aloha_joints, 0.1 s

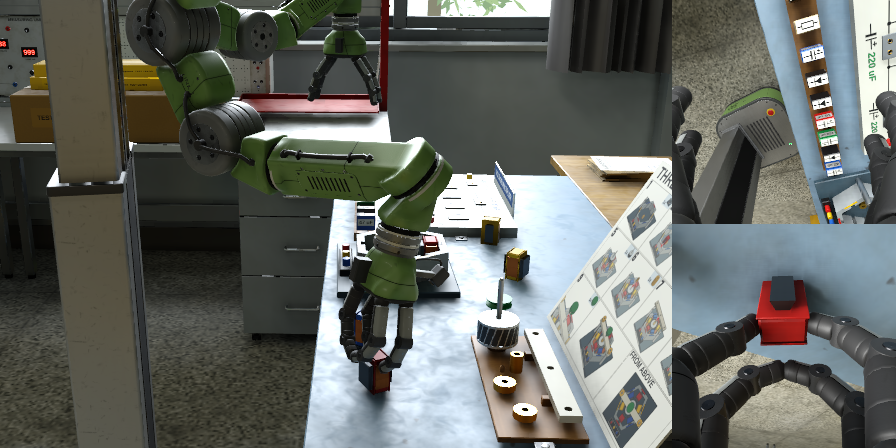R joints 41 -25 41 79 120 129 165, 257 -423 53, -26 -7 -96, 27 -96 0, 27, tips 18 -21 146, 18 22 146, -18 5 140, -18 -5 140. L joints 38 -22 83 54 117 151 -130, 390 441 242, 0 0 -100, 88 -48 0, 126, tips 18 74 147, 18 -74 147, -18 -74 147, -18 74 147. Torso joints 804. Base. Camera 50 -1366 574, 16 93 -33, 98 -17 0
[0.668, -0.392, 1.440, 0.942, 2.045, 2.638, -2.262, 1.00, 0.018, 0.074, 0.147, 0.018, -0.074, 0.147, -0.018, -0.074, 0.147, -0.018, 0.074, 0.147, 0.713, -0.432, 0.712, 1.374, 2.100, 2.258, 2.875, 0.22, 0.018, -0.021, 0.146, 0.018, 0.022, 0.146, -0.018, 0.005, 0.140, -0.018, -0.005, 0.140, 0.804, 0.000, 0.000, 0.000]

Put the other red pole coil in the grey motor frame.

[0.668, -0.392, 1.439, 0.943, 2.046, 2.637, -2.262, 1.00, 0.018, 0.074, 0.147, 0.018, -0.074, 0.147, -0.018, -0.074, 0.147, -0.018, 0.074, 0.147, 0.711, -0.444, 0.732, 1.381, 2.084, 2.282, 2.859, 0.10, 0.018, 0.007, 0.133, 0.018, -0.018, 0.125, -0.018, -0.015, 0.129, -0.018, 0.015, 0.129, 0.804, 0.000, 0.000, 0.000]
